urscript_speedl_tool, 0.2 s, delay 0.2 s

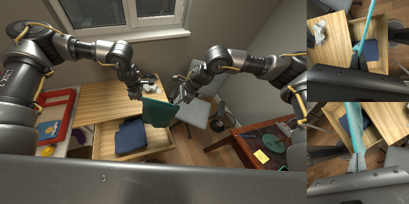R 129 479 335, -37 93 -5, 14 11 98, 4. L -73 481 371, 15 98 12, -17 14 -97, 3. Base. Head 3 54. Camera 1003, 0 81 58, 100 0 0

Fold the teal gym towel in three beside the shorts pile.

speedl(in_tool([0.000, 0.000, 0.000, 0.00, 0.00, 0.00]), a=5) # right
rq_move(241) # right
speedl(in_tool([0.000, 0.000, 0.000, 0.00, 0.00, 0.00]), a=5) # left
rq_move(254) # left
set_base([0.000, 0.000, 0.00])
set_head([0.00, 0.00])
